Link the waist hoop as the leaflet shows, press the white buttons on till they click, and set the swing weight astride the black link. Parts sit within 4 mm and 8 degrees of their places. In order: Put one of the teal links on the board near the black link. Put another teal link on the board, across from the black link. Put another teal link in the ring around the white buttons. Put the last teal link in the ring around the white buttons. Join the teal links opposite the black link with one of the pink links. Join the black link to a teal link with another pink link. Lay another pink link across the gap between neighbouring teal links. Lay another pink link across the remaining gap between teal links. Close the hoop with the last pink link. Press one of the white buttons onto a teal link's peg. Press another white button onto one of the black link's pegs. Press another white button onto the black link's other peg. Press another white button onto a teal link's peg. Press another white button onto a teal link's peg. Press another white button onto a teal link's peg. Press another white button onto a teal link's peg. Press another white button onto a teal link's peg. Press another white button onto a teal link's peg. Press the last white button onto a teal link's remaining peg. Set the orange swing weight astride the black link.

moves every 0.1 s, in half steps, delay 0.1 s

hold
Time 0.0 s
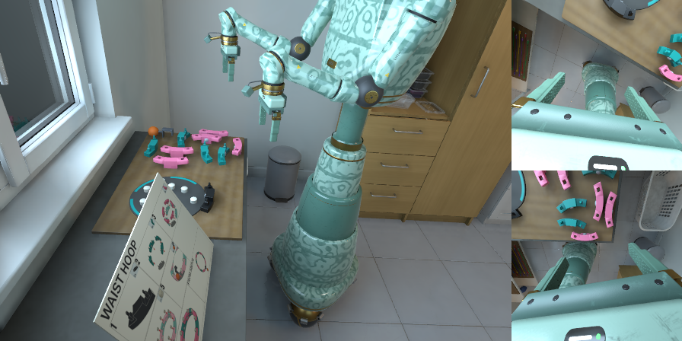C533 R482604590500600501474499597110e551568579 L520613483499600500474500597110e591574482

Le500500490
Le498500473
Le498500465
hold
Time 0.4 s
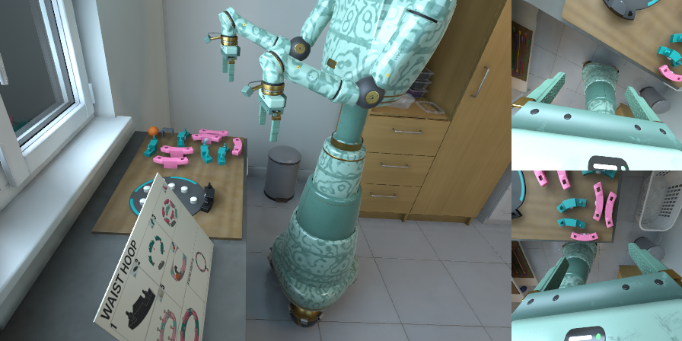C533 R482604590500600501474499597110e551568579 L520613483499600500474500597110e591574479

R502498500
L502498500
hold
hold
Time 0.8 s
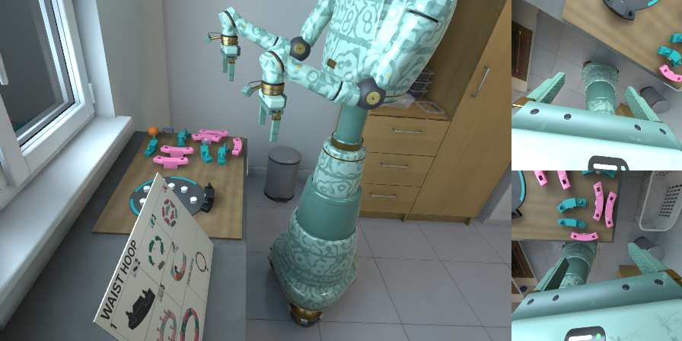C533 R482604590500600501474499597110e551568579 L520613483499600500474500597110e591574476

hold
B501501501
B504505503
L500500500 B509510505
B513514507
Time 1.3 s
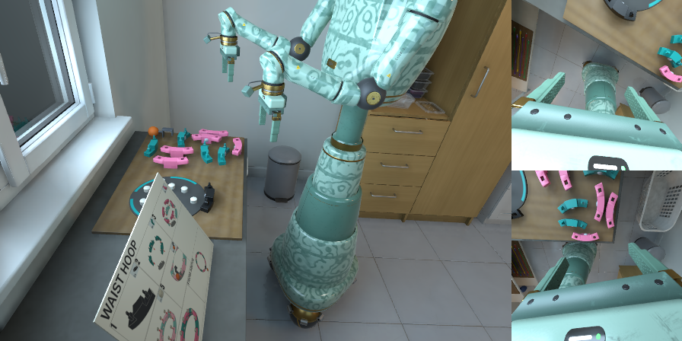C533 R481604588500600500474500596110e550568578 L520613481499600500474500596110e590574475

B516518510
B519522512
B522525514
B525528516
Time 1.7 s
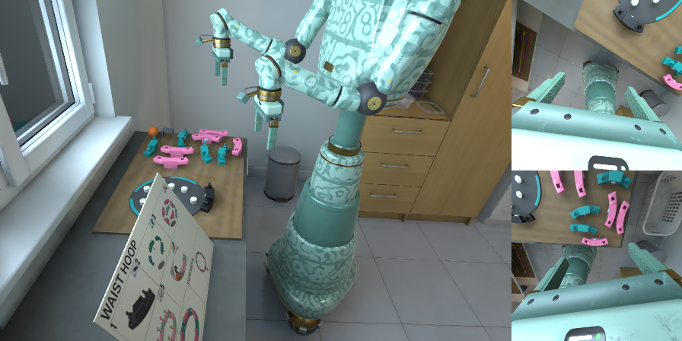C533 R474604573500600501471499596110e545568567 L516613468499600500471500596110e588574466

B526529517
B528532517
B529533518
B529533518
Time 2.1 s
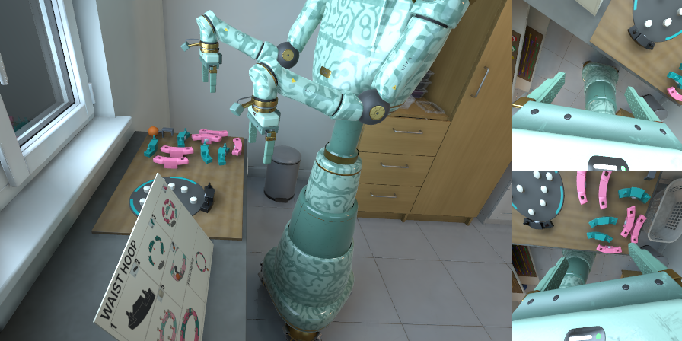C533 R465604550500600501466499594110e536568549 L512613447499600500466500594110e584574449

B528532518
B527531517
B526529516
B523527515
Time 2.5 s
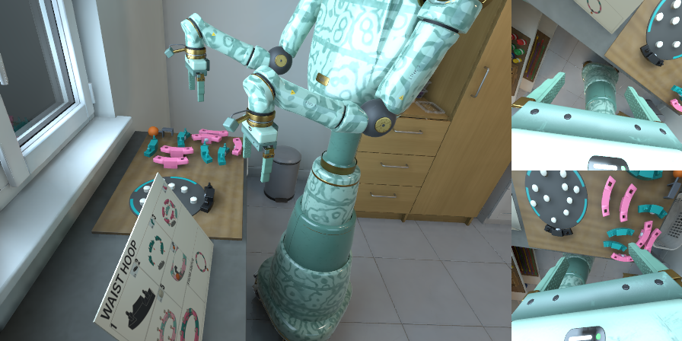C533 R456604526500600501461499592110e527568528 L509613426499600500461500592110e580574431

B521524513
B518520511
B515517509
B511512507
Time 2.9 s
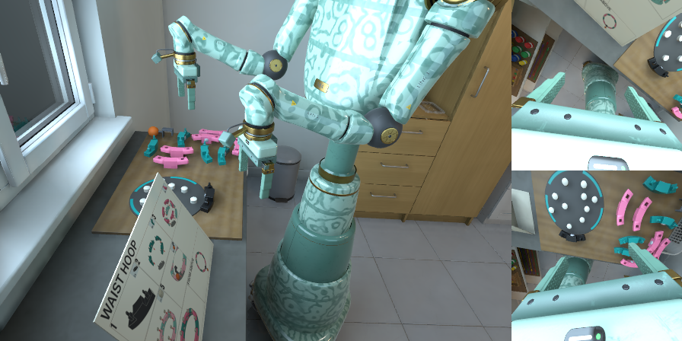C533 R451604508500600501457499590110e522568512 L507613410499600500457500590110e579574418

B507507504
hold
hold
hold
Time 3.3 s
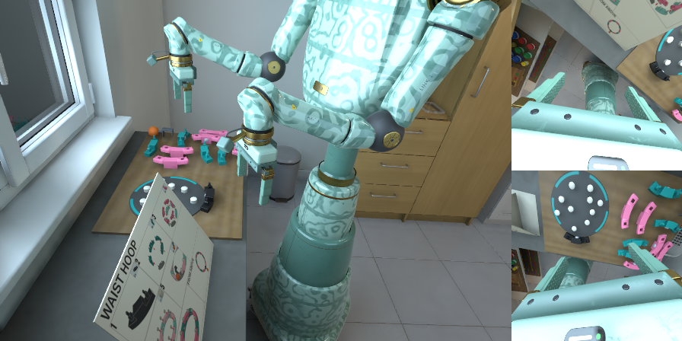C533 R450604504500600501456499590110e520568506 L507613406499600500456500590110e578574413

hold
hold
E498499
E482495
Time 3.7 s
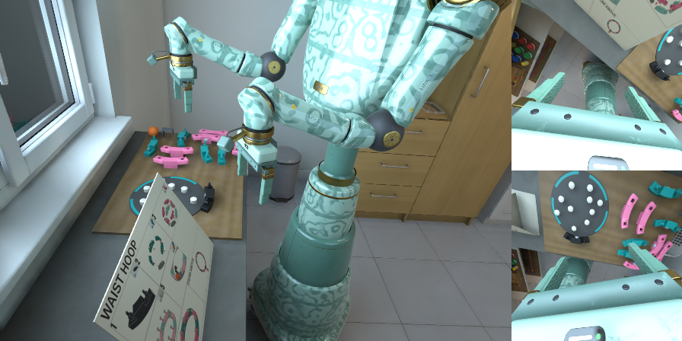C533 R450604504500600501456499590110e520568507 L507613406499600500456500590110e578574413

E452488
E419479
E394473
E386471
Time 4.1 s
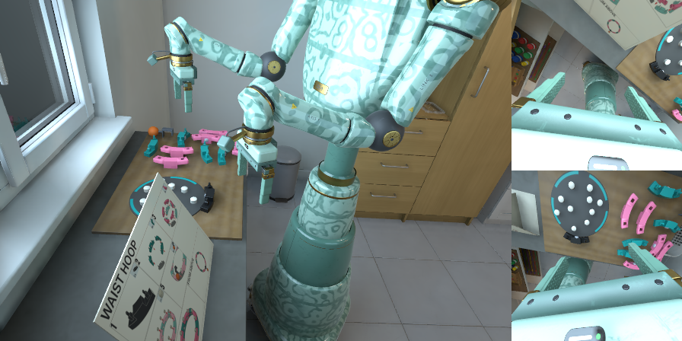C533 R450604504500600501456499590110e520568507 L507613406499600500456500590110e578574413

E397473
E426480
hold
hold
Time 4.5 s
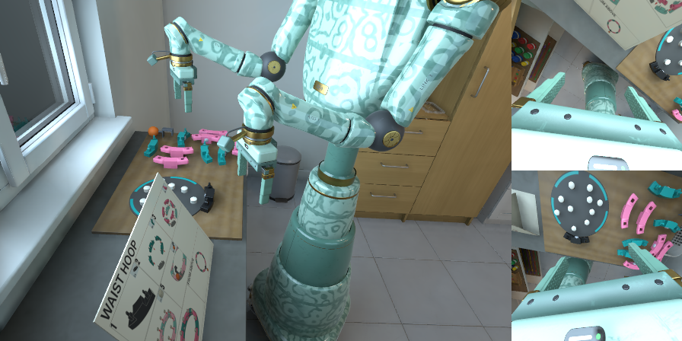C533 R450604504500600501456499590110e520568507 L507613406499600500456500590110e578574413

hold
hold
hold
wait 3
R494498502503496503500
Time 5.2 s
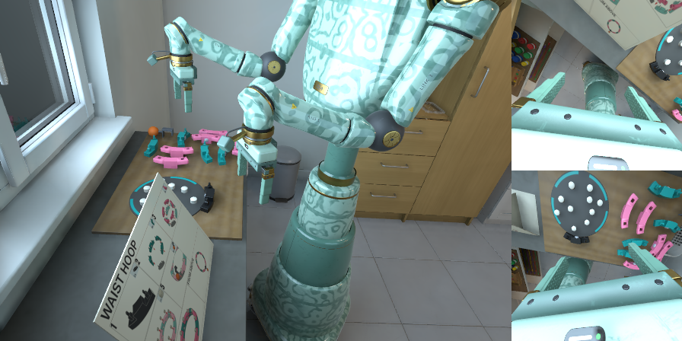C533 R450604504500600501456499590110e520568507 L507613406499600500456500590110e578574413

R487496504508490506500
R477492508516482510500e490498509
R467488509521476514500e488498515
R456484508527468517500e486498515
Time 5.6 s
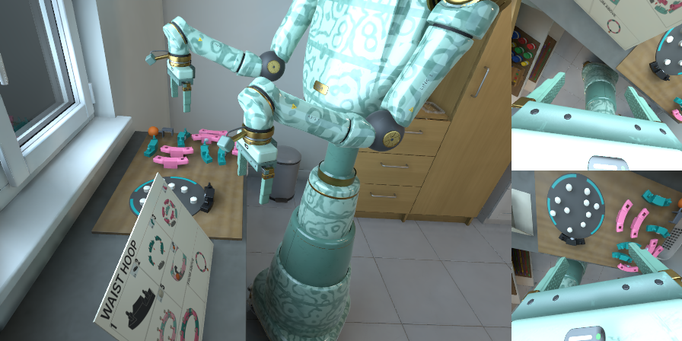C533 R447603505496600507450492586110e519568507 L507613406499600500456500590110e578574413

R446480507534460520500e484498516
R436472504540454525500e483496518
R427466497545448527500e482496523
R420462486550442530500e479494526
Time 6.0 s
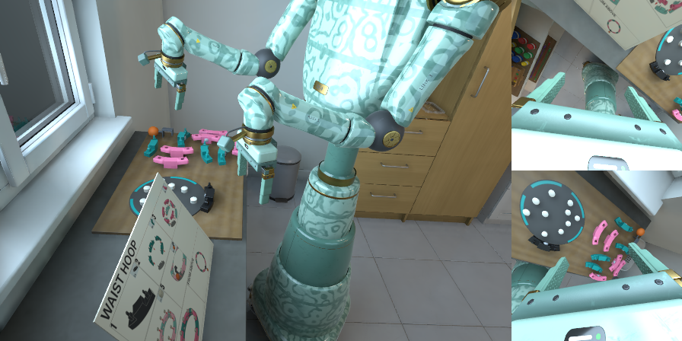C533 R435599506477593528431464563110e515567511 L507613406499600500456500590110e578574413

R415458473553434533500e480494528
R419458457557430534500e481494532
R426464440560424535500e480494536
R435474425561420532500e480492540
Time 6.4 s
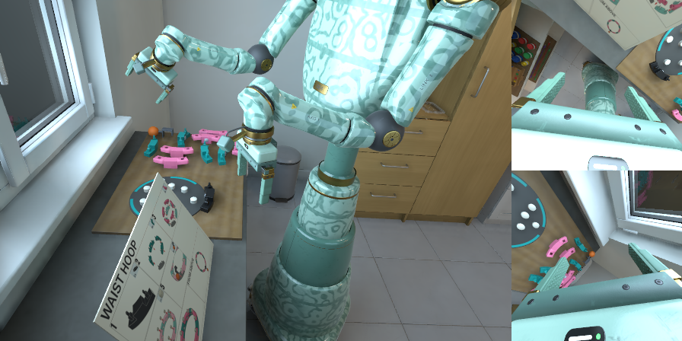C533 R417590501441569542426433506110e510565516 L507613406499600500456500590110e578574413

R449492409564414529500e478490543
R469516407565412525500e480490547
R484538415566412520500e481490551
R495558441569416517500e482488554
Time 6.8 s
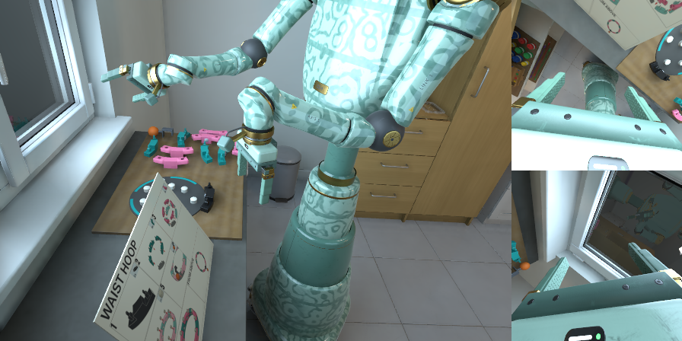C533 R406589483409537519460436434110e505563525 L507613406499600500456500590110e578573413

R505578471572418514500e486486559
R516596499572418508500e489484563
R533614523571422500500e489482563
R548628549571426491500e491482562
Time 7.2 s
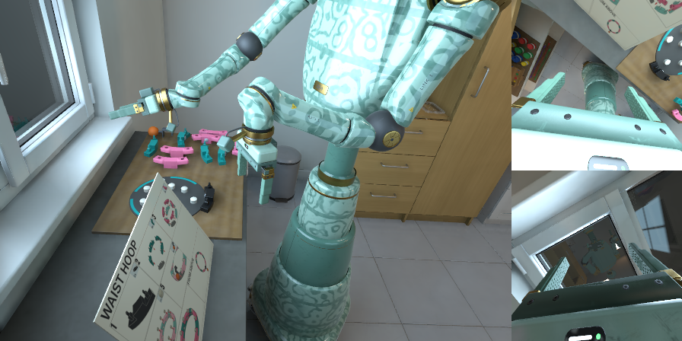C533 R406605475407529478517482403110e502560536 L507613406499600500456500590110e578573413

R561636577571428485500e493480561
R571636605567432480500e494476557
R578630634565438474500
R584616658563444469500
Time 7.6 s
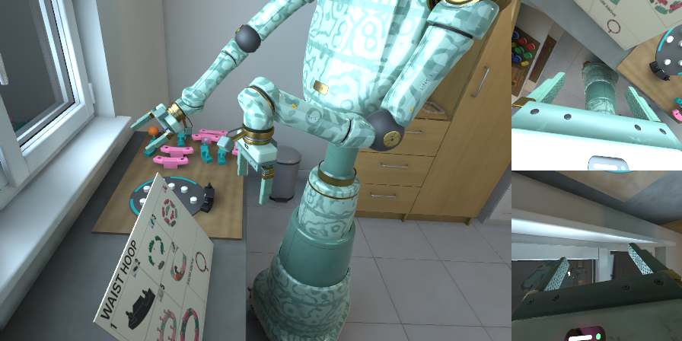C533 R418634491429555455564524427110e500556548 L507613406499600500456500590110e578574413

R586596672558450466500
R586576678554456465500
R585556674549464465500
R579536670545470464500e495476531
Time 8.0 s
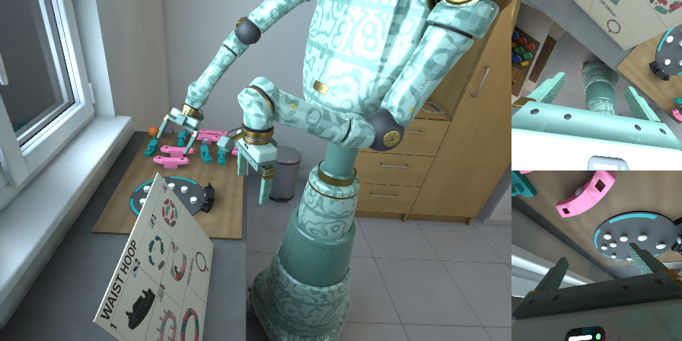C533 R436655527462586466591528469110e501551559 L507613406499600500456500590110e578574413

R572520660540474468500e496478527
R563506639533480472500
R555498615527484474500
R542494589520488479500
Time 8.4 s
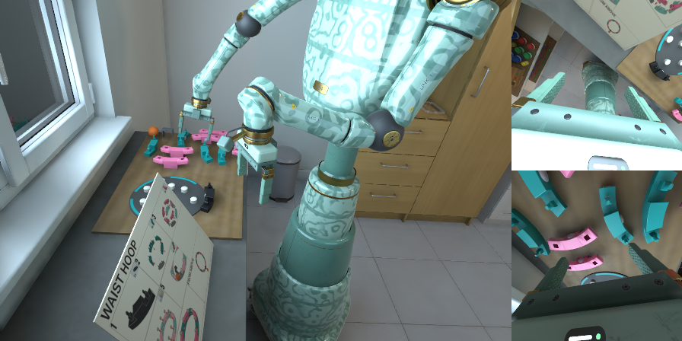C533 R452659561488599488599512494110e501547566 L507613406499600500456500590110e578574413

R530494564516492484500
R518496536510496492500
hold
hold
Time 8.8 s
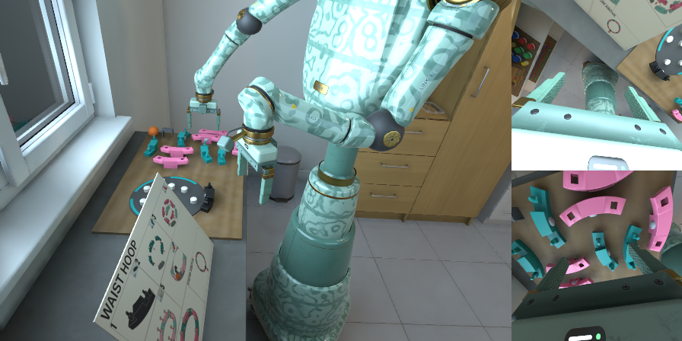C533 R459658575499600500600501501110e501545568 L507613406499600500456500590110e578574413

hold
R500498500
R500500500499500498460 L502500499
R501502491499496498460 L516500497
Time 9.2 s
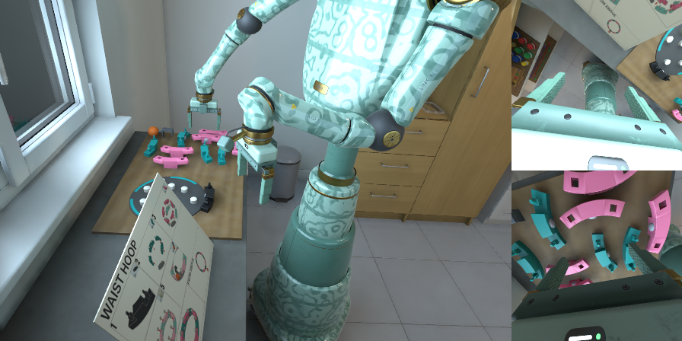C533 R459658576500600500600500501110e501545569 L507613406499600500456500590110e578574413

R502506480500492500460 L533500491
R505512465501482502473 L554498486
R507518451500474500500 L576498481
R505518452500476500500 L590500479
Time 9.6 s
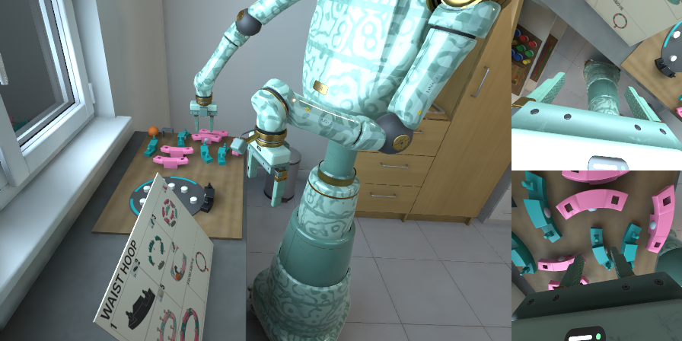C533 R459661570500600500599500511050e501546567 L516613404499600500456499590110e584576414

R504516461500480500500 L596502477
R502510474500486500500 L597500476
R501506485500494500500 L596500477e588500492
R500502494500498500500 L584500481
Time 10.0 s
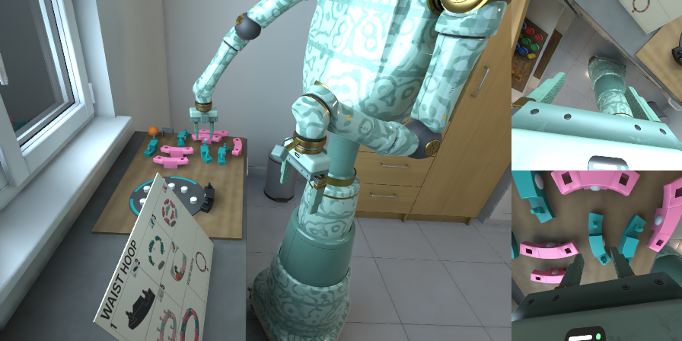C533 R460664563501600500597499524050e500549562 L536613399498600500456499590110e602578415

L568500484
L547500489
L529502492
R500500500 L515502495
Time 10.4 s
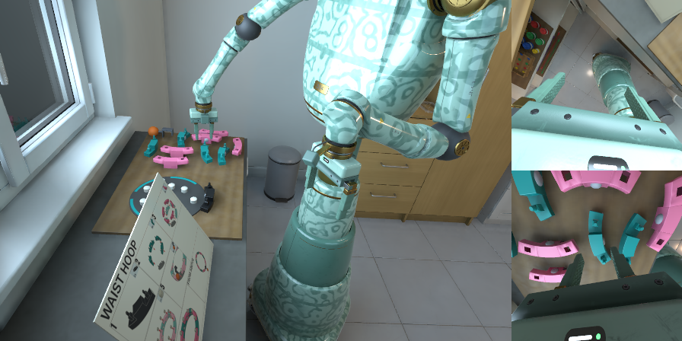C533 R460664562501600500597499524050e500549562 L549613396499600500456499590110e617577413

L506500498
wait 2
R500498500
L500502500
Re492494503 L500504500
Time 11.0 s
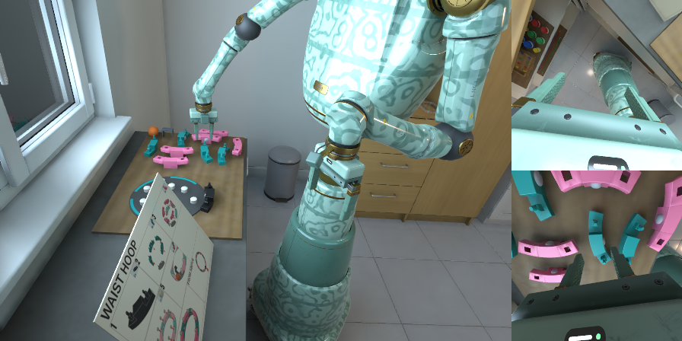C533 R460664562501600500597499524050e500549562 L551613396499600500456500590110e619577413

L500506500
Re494496513 L500508500e499512503
L500512500e497516505
Re493496517 L500514500e497518505
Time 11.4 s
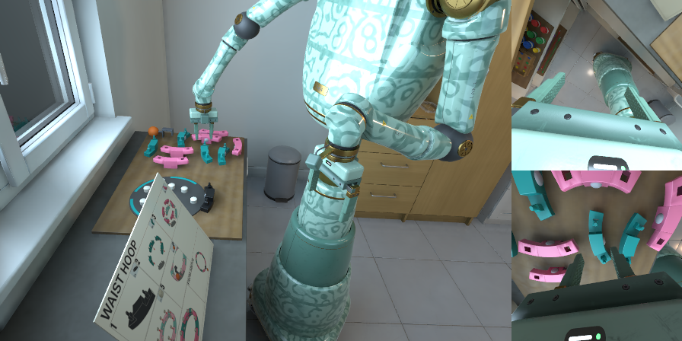C533 R460664562500600500597500524050e499548563 L550614396499600500456500590110e619578413

R500498500e495496516 L500514500e499516504
Re495496516 L502518499e499518504
R500498500e493496517 L502520499e499520504
Re494498519 L500522500e499524503
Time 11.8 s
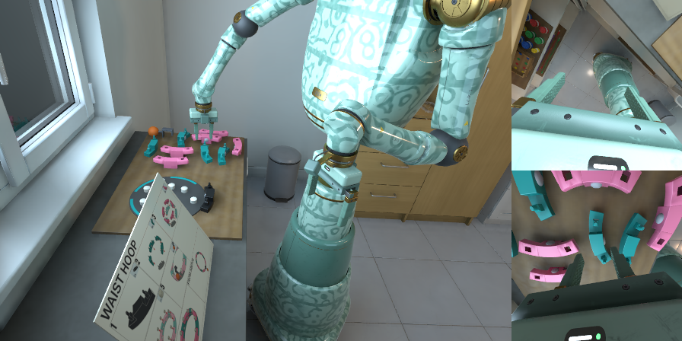C533 R460664562500600500597500524050e497548567 L550618396499600500456500590110e619582414

Re494498521 L500524500e499526503
R500498500e496500520 L500526500e499528503
Re497500522 L500528500e499530504
Re497502522 L500530500e499532504
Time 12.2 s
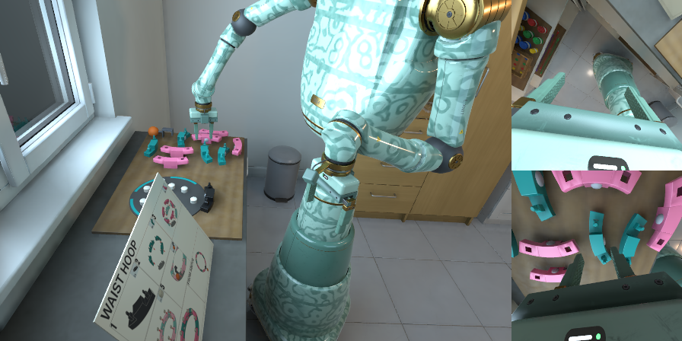C533 R460664562500600500597500524050e496547571 L550624396499600500456500590110e618587415

Re499502521 L502532499e499534504
R500498500e499504521 L502536499e499536504
Re501506523 L500536500e499538504
Re503508522 L500536500e499538503
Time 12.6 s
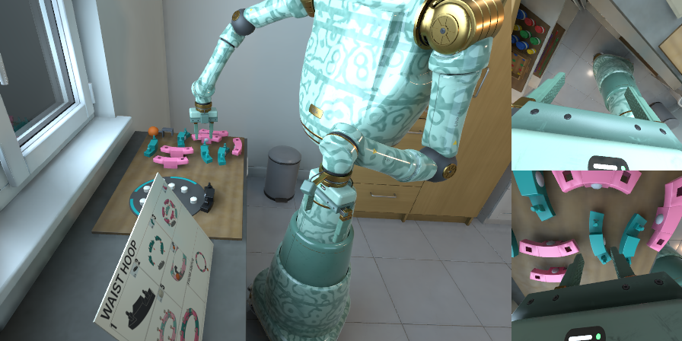C533 R460664562500600500597500524050e496548575 L551631396499600500456500590110e618595416

Re503508522 L500538500e499540504
Re505510522 L500540500e499540504
R500498500e507512521 L501542502e499540504
Re507512521 L501544502e501540502
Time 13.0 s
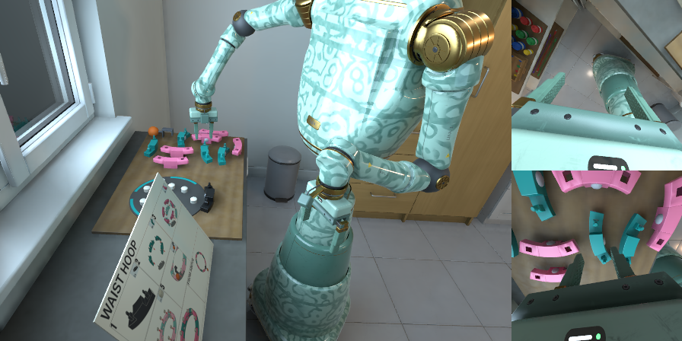C533 R460664562501600500597500524050e497550580 L550639396499600500456500590110e618603416

R500500500500498500500e508514518 L500542500e501540502
R501500502e510516518 L502544499e501540502
Re510516518 L502544499e501540502
Re510518518 L500546500e500540500
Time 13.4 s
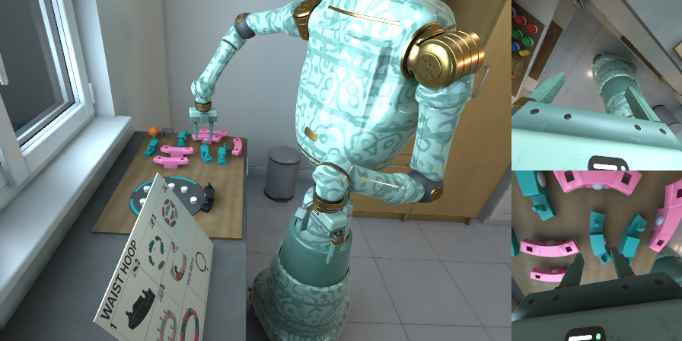C533 R460663562500600500597500525050e499552585 L550649396499600500456500590110e618612417

Re512518517 L500544500e501540502
Re511520515 L502542499e501540502
Re513520515 L500540500e499540504
Re513520515 L500540500e499540503
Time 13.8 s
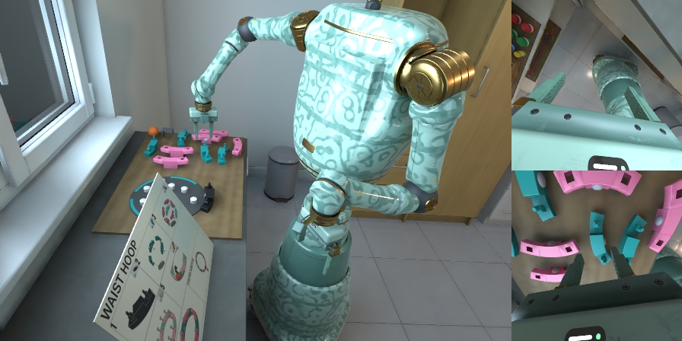C533 R460663562500600500597500525050e501556589 L551659396499600500456500590110e618621417

R500500500e513522515 L500540500e497540503
Re515524512 L502540499e499540504
Re515522512 L502538499e497540505
R501500502e515524512 L500542500e499542503
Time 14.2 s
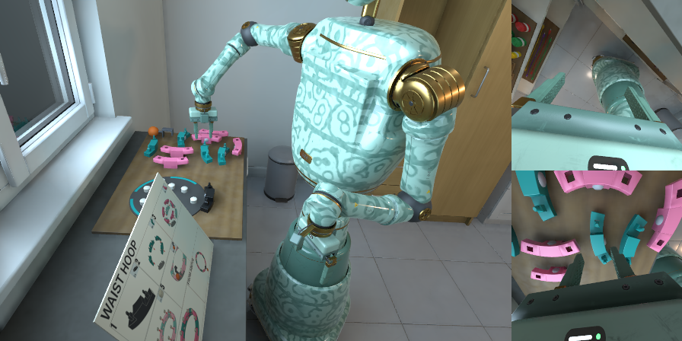C533 R460663562501600500597500525050e504561592 L550668396499600500456500590110e618629418

Re515526512 L500544500e499542503
Re514526510 L500542500e497542505
Re514526510 L500542500e497542505
R501500502502500499500e515528508 L500542500e497540505
